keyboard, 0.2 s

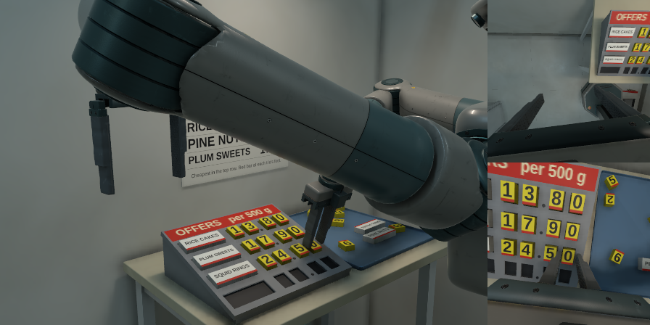R 170 433 1118, -20 95 25, 78 0 62, 36. L -163 175 739, 0 100 0, 68 0 73, 128. Base. Camera 510, 0 20 98, 100 2 0

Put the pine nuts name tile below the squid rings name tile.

R> d26 r10 w19 q7 l3
